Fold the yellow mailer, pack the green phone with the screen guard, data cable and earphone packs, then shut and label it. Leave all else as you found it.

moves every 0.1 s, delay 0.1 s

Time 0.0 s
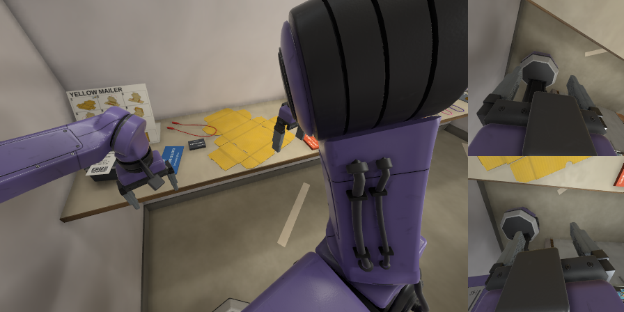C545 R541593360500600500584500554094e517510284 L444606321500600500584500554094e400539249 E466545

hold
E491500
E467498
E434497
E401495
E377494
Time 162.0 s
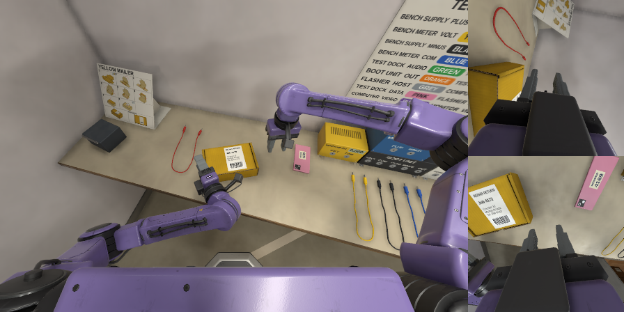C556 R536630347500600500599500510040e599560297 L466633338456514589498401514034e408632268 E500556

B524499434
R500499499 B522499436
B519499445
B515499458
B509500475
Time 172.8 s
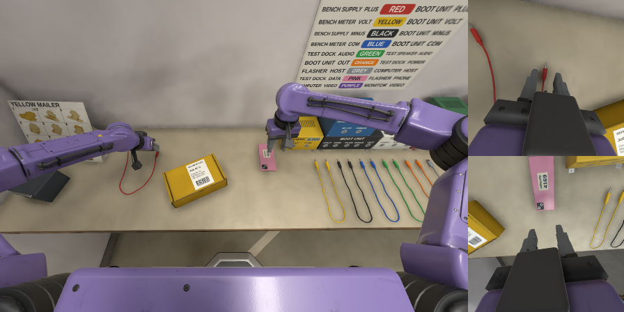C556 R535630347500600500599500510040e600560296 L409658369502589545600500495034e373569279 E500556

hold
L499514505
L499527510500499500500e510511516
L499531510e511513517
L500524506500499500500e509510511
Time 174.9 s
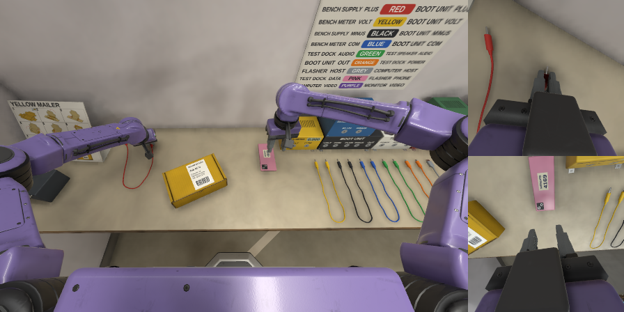C556 R535630347500600500599500510040e600560296 L397666388481587545593501538011e388575295 E500556

L454499510503471503500
L452500506503472503500
L455501506503474503500
L461504507503476503500
L471505508502481502500
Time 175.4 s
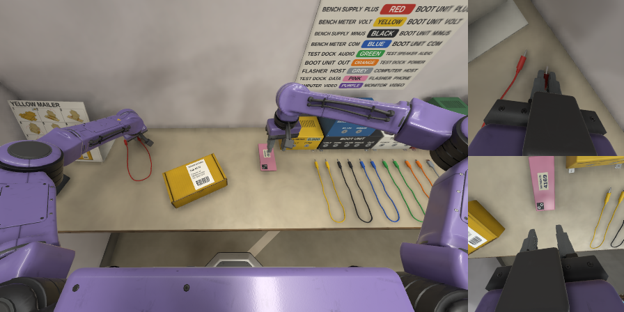C556 R535630347500600500599500510040e600560296 L377666394460584536567501574011e397581301 E500556

L480505507501487502500
L490503504501493501500
L496502501501497501511
L499500500
L500500500500500500500
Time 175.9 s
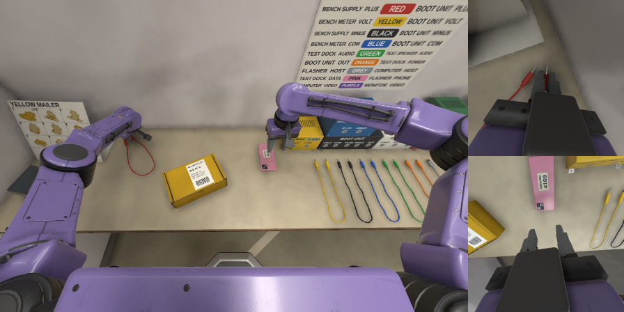C556 R535630347500600500599500510040e600560296 L370668396453583530554500584016e404587303 E500556

hold
hold
hold
L500499500
L503493498
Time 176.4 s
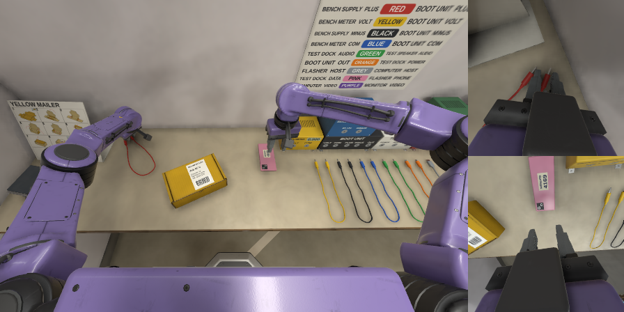C556 R535630347500600500599500510040e600560296 L370668396453583530554500584022e404587304 E500556

L506485496
L509475494
L511471491499502500508e477472491
L515477483495512499500e469473483
L517485474491523499500e462477475
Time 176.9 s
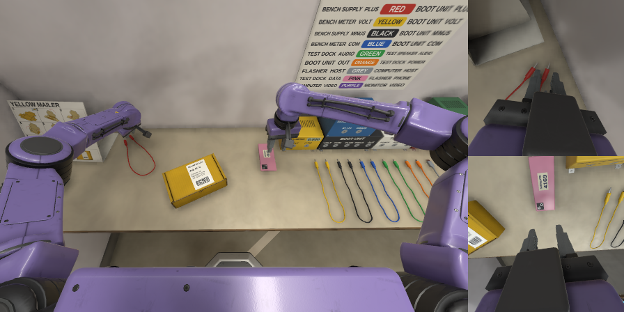C556 R535630347500600500599500510040e600560296 L373659393453583530556501583030e397578302 E500556

L519491468488530498500
L519493467487533498500
L519494467486534498500
L519495466486534498500
L519497466486533498500
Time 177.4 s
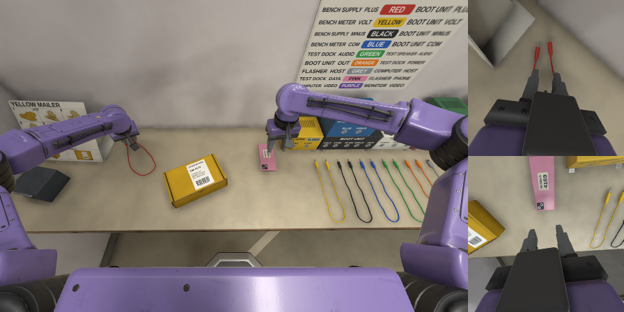C556 R535631347500600500599500510040e600560296 L382655379471590533588512545030e381569289 E500556

L518498466486533498500e482500476
L517499466486533498500
L516501465486534498500
L516502465487534498500
L515504464487534498500
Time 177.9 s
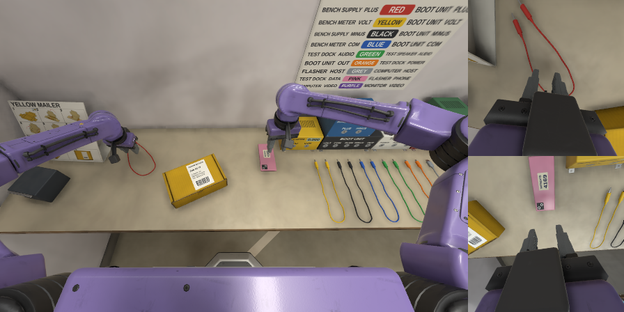C556 R535631347500600500599500510040e600560296 L390655363488597523599514491030e373568278 E500556

L515505464486533498500
L514506464486533498500
L514506464486533498500e495506491
L513506466487531498500e496505491
L508504477491521499500
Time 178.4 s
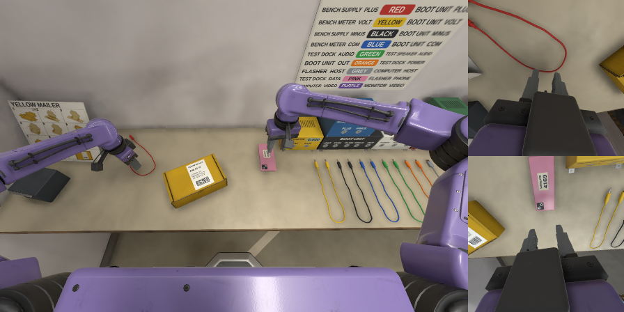C556 R535631347500600500599500510040e600560296 L397657344499600503577503436030e369570270 E500556

L504502489
L501500497498503500500
hold
hold
L510512505500507500500
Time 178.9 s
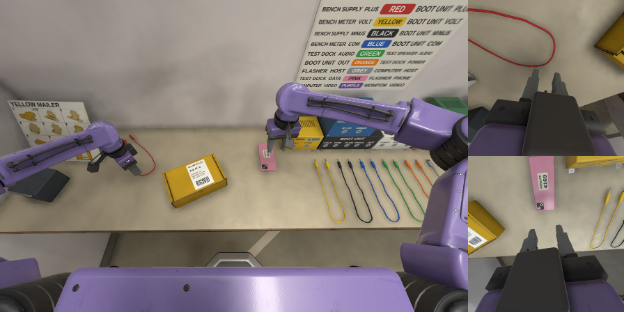C556 R535630347500600500599500510040e600560296 L398657341499600499571500429030e369569270 E500556

L520523510500512500500
L522529511500512500500
L516526509500507500500
L509521505
L504516502501501499500
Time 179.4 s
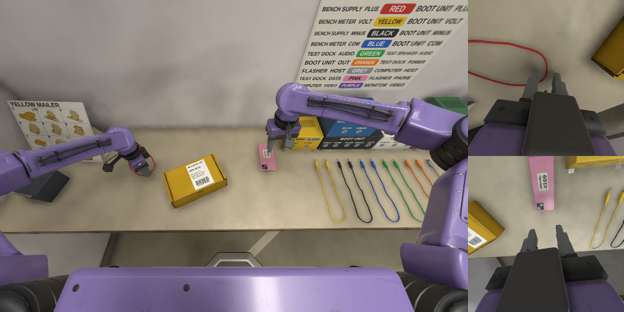C556 R535630347500600500599500510040e600560295 L405668345499600499561499421030e373571278 E500556

L502509500
hold
hold
hold
hold
L500500500500500500477
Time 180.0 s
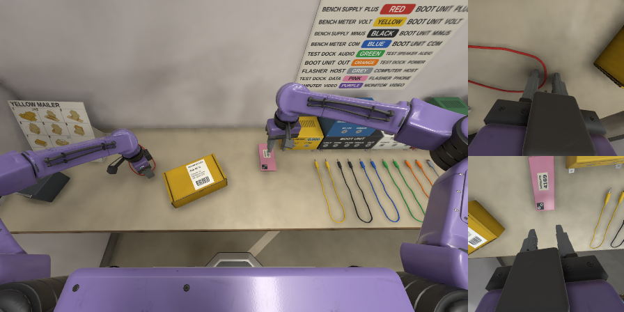C556 R535630347500600500599500510040e600560296 L406671345500600500561500420030e374573281 E500556

hold
hold
L500500500500500500497
hold
L500500500500500500504
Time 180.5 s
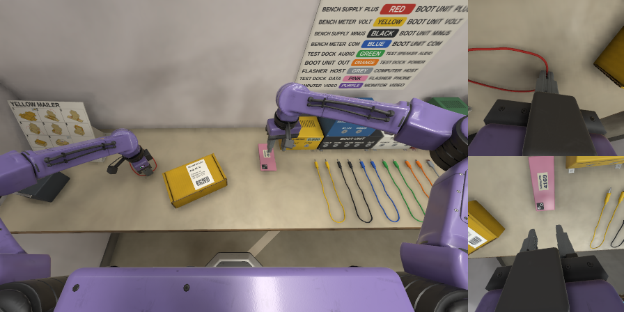C556 R535630347500600500599500510040e600560296 L406671345500600500560500420003e375573281 E500556

hold
hold
L503498502500498500497
L507494505500495500500
L513491510500491500504
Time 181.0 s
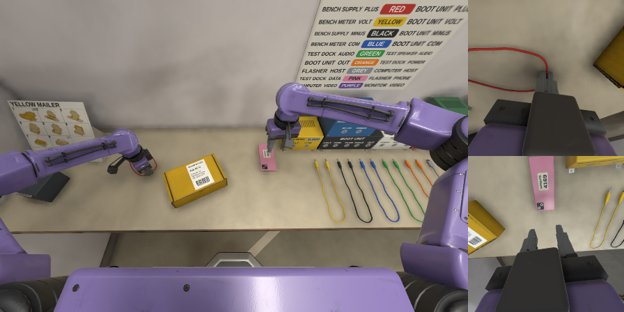C556 R535630347500600500599500510040e600560296 L406670346500600500562500421003e375572281 E500556

L519493516500487500500
L522497520500485500497e516501521
Re500500500 L522502521500485500500e519504522
L518505519500487500505e518505520
L513507516500489500504e515504515
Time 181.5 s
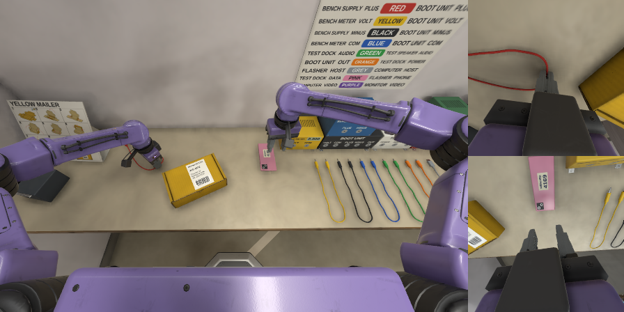C556 R535630347500600500599500510040e600560296 L415669354500600499577500436004e380572288 E500556

L508506510500493500500
L504503505500496500497
L502500501500499500530
L500500500
hold
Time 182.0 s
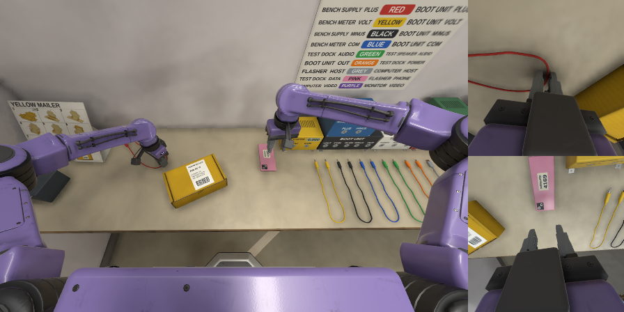C556 R535631347500600500599500510040e600560296 L418671357500600499582500443030e385574293 E500556

hold
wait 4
L500493500500499500500
L500480500500497500500
L498466496501494500526
L495455488500491500500
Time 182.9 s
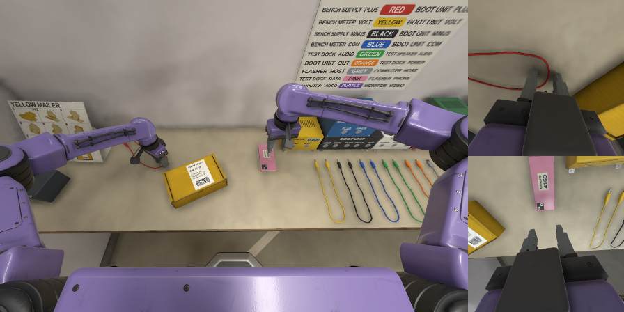C556 R535631347500600500599500510040e600560296 L418668357500600499583500444034e385572292 E500556

L491451477500489500500e476480471
L487451469499489500500e472484462
L485453464499489500500
L484455462499489500500
L488464469499491500500
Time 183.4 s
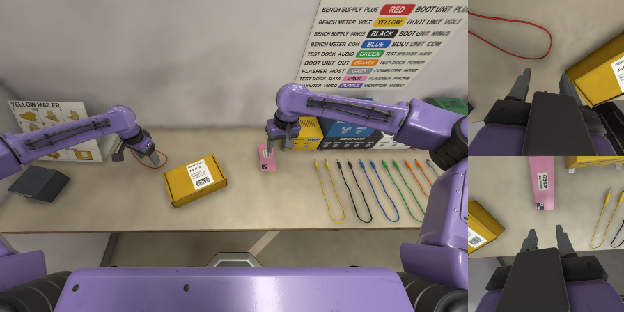C556 R535631347500600500599500510040e600560296 L413646347500600500591500458060e374563278 E500556

L493480482
L498493494
hold
hold
hold
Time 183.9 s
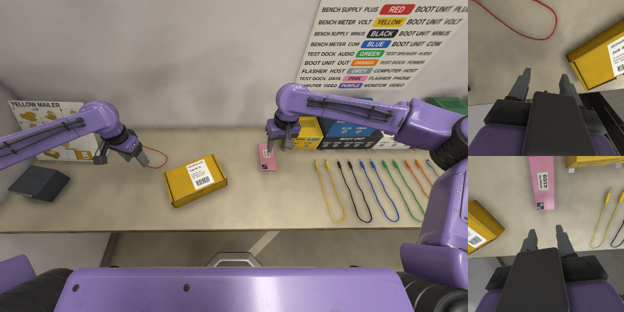C556 R535631347500600500599500510040e600560296 L410637339500600500594500465060e369562269 E500556

R500496490500500500540 L514494485500498500534
R500492482500500500540 L529488472500496500500
R501489476500500500540 L539484463500495500500
R502489475500500500518 L541484462500495500500
R501489476 L541484462500496500500
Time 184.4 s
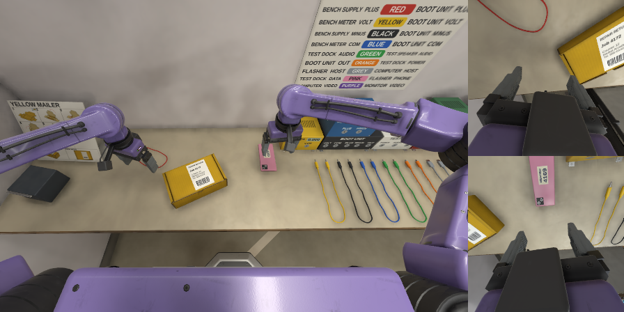C556 R535628342500600500599500510085e603558293 L419634331500600500595500469094e368561267 E500556

R501490478e510496491 L538486464499496500500e502495500
R500493485 L526491475
L512496488
hold
hold
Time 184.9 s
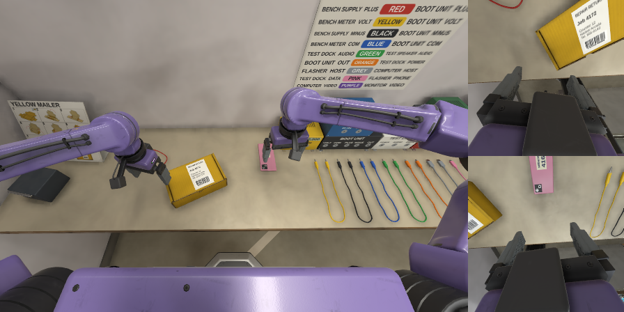C556 R536624333500600501599500510094e606556290 L432628318499600500597500474094e368559266 E500556

hold
hold
hold
hold
hold
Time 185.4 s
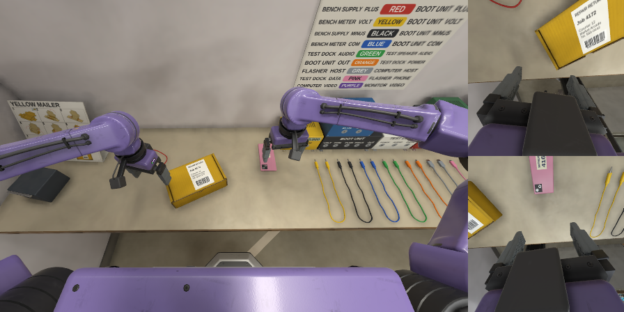C556 R536624333500600500599500510094e606556290 L432628318500600499597500474094e368559266 E500556

hold
hold
hold
hold
hold
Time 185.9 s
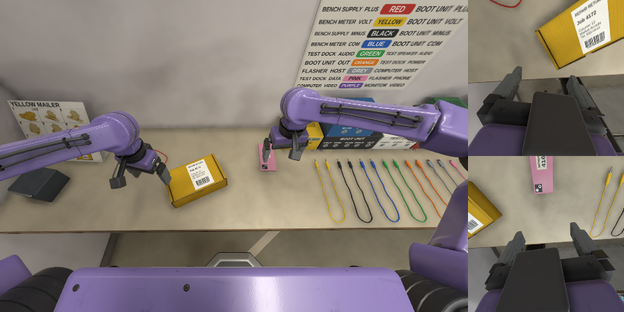C556 R536624333500600500599500510094e606556290 L432628318500600499597500474094e368559266 E500556

hold
hold
hold
hold
hold
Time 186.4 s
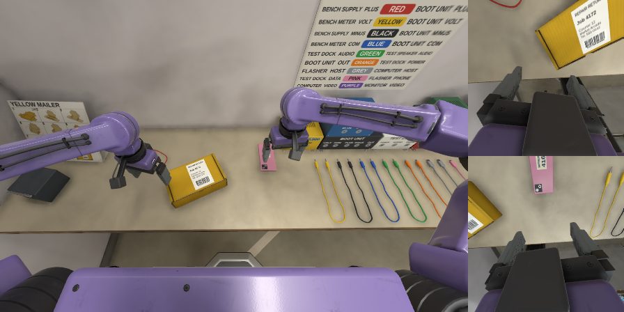C556 R536624333500600500599500510094e606556290 L432628318500600499597500474094e368559266 E500556

done
